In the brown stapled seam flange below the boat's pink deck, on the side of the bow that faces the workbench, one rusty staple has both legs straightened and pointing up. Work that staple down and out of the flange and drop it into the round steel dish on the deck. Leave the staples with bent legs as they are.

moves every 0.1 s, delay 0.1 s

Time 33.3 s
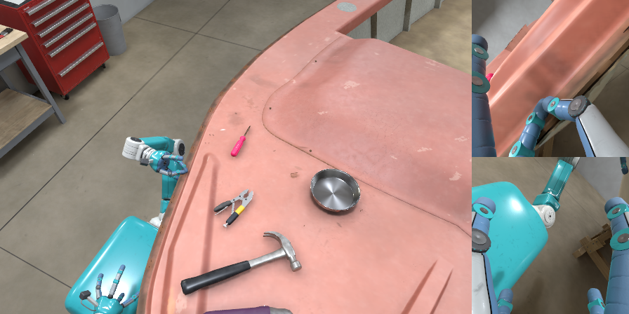C551 R409764327515535592597514479126t500427623i572500623m500572623r428500623e409792225 L455725411590506456456501410000t500499620i579500620m500493625r423500621e428775478

L500499502t500489491i499500500
L500499501t500490491i497500501m500528478
L500498501t500491492i497500502m500526481
L499497501500499502500t500496497i499500501m500512493
L499495502501498504500t500501501i501500499m500499501r499500500
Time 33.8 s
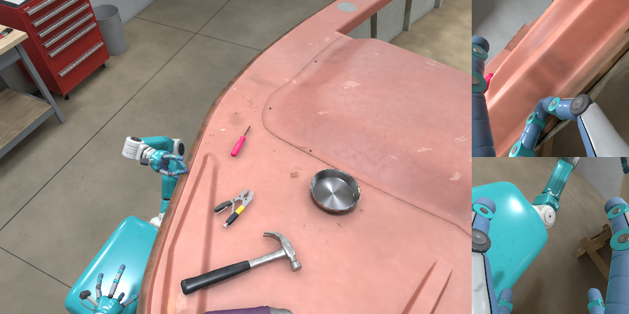C551 R410764327515535592597514479126t500427623i572500623m500572623r428500623e409792225 L455725411590508457457500410000t500499619i577500621m500493625r425500622e427775477

L498493502t500502501i502500499m500497500
L497493501t500503500m500496500
L493495502t500503500m500496500
L487497503500500499500i501500499m500496500r499500499
L482501505498499496500t500503501i504500498r496500498
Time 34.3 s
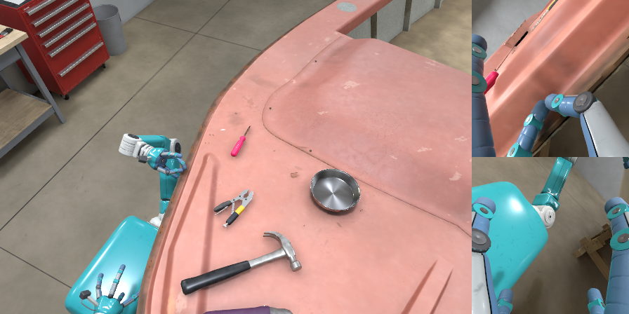C551 R410764327515535592597514479126t500427623i572500623m500572623r428500623e409792225 L452723412590510458458500409001t500503620i579500620m500489625r424500621e423773476

L480505506496498492500t500504502i510500494m500500499r489500494
L484509506495498489500t500504502i511500493m500501499r488500493
L491512505494497488500t500504502i510500493m500502499r489500493
L498514503494497487500i508500494r490500493
L501515502495497487500i506500495r492500494
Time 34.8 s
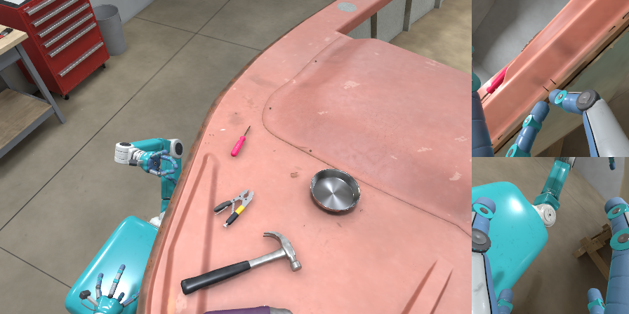C551 R409764327515535592597514479126t500427623i572500623m500572623r428500623e409792224 L445728414592487463462500407006t500509623i593500612m500489624r409500613e427780481

L502513502495497489500
L502510502496498491500r498500498
L503507501497498493500
L505504500498499495500i502500498r499500499
L503501499
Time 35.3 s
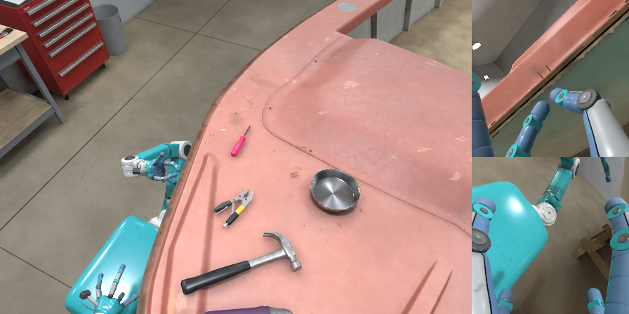C551 R410764327515535592597514479126t500427623i572500623m500572623r428500623e409792224 L447733415590470467466500406006t500509623i595500610m500490624r406500610e437785483

L501500500r497500497
hold
Lr498500498
Lt500499500m500503499
L498494500500499501500t500496500m500506499
L497488500500499502500
L496482500502499506500t500496500m500505500
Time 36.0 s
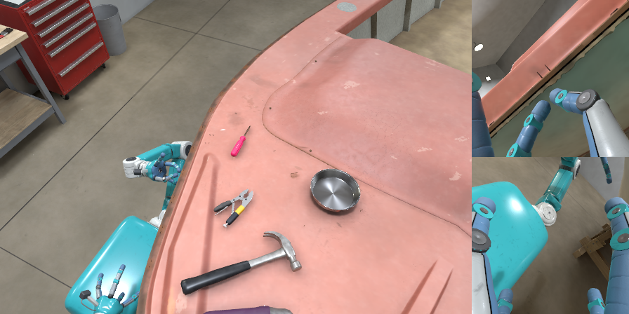C551 R410764327515535592597514479126t500427623i572500623m500572623r428500623e409792225 L447732415590470468466499406000t500507623i595500610m500493623r405500610e434784483

L496479499504499512500t500498499i501500499m500504498
L496479498505498514500t500491495i499500500m500513492r501500500
L497482497506498515500t500486491i497500503m500520486r503500503
L500485497506498516500t500493497i492500506m500509495r508500506e478478483
L502486496505498515500t500497499i495500504m500504498r505500504e487476481
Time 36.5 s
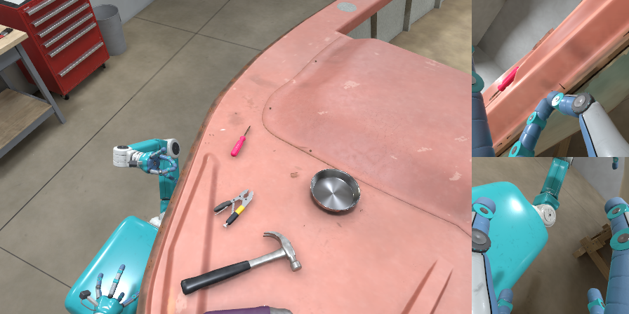C551 R410764328515535592597514479126t500427623i572500623m500572623r428500623e409792225 L446722414595496470469499405000t500504623i592500613m500496622r409500613e418773476

L507489495505498513500t500498498i498500501r502500501e493479481
L513491494504498511500e499483483
L515495495502499507500i502500499r498500499e504489490
L514499496501500503500m500504497
L509503499
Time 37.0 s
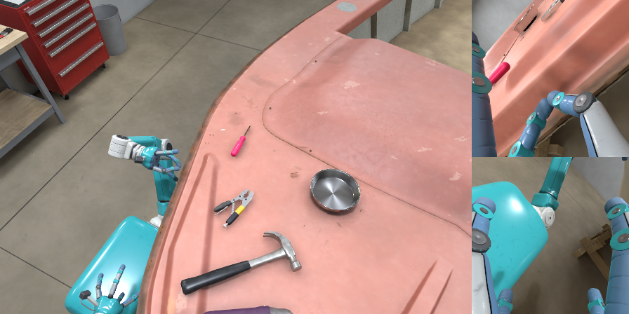C551 R410764327515535592597514479126t500427623i572500623m500572623r428500623e409792224 L452719411595517473472500404000t500506623i586500617m500495623r414500617e418765469

L505504499i504500497r496500497
L502503500m500504498
hold
Lt500498499
Lm500504498
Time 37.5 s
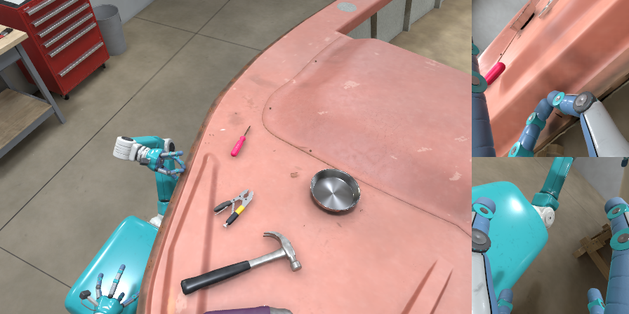C551 R410764327515535592597514479126t500427623i572500623m500572623r428500623e409792224 L454721411595517473472500404000t500506623i590500614m500495622r410500614e419766470

hold
L500500499
L502501498
L502501498
L500502499
L499503500
L499503501
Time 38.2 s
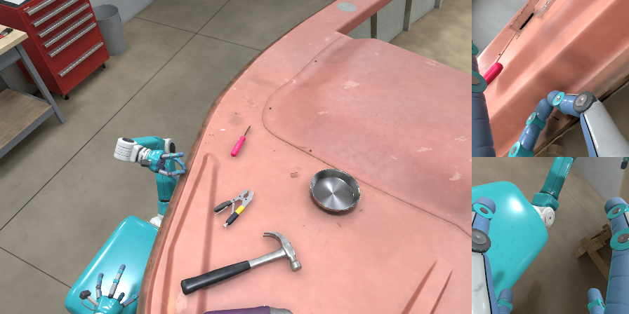C551 R410764327515535592597514479126t500427623i572500623m500572623r428500623e409792224 L455722410595517473472500404000t500506623i590500614m500495622r410500614e420767470

L500502501
Lt500495497m500507496
Lt500492495i499500500m500512493r501500500
Lt500491495i498500502r502500502
Li497500502m500512493r503500502
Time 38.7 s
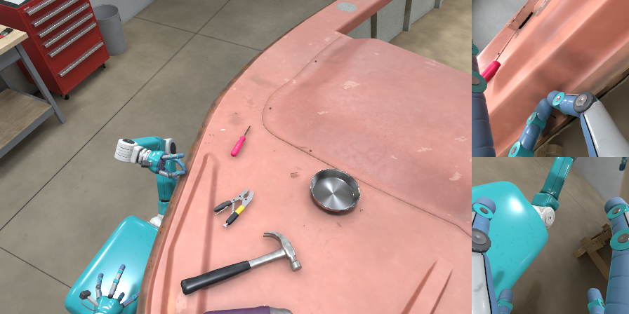C551 R410764327515535592597514479126t500427623i572500623m500572623r428500623e409792224 L455723410595517473472500404000t500505622i588500615m500496622r412500615e420767471

L499500500i498500501r502500501
L499502500t500491496i498500501m500513493
Li497500502r503500502
Lt500491495i495500503r505500503
hold
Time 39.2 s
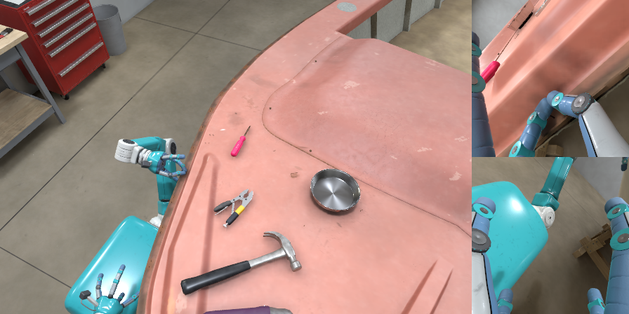C551 R410764327515535592597514479126t500427623i572500623m500572623r428500623e409792224 L455723410595517472472500404000t500505623i583500618m500496623r417500618e421767471

hold
Li498500501r502500501
Lr502500501
Li498500501
Lr502500501
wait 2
L498498500500498500500i499500500
L498496500500496500500r501500500
L497494501i499500500
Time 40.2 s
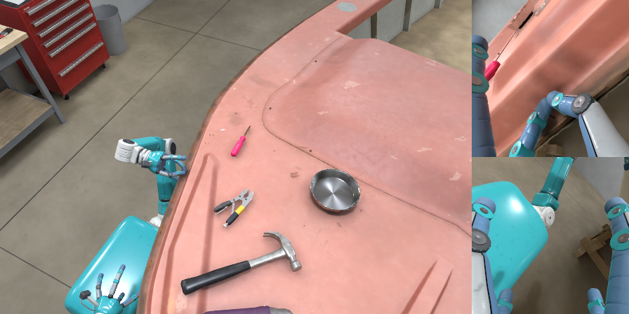C551 R410764327515535592597514479126t500427623i572500623m500572623r428500623e409792224 L455723410595517474474500403000t500505623i578500621m500496623r422500621e419766470

L497494502i498500501r501500500
L498496502t500491495i498500501m500513492r502500501
L499497501i498500501
hold
hold
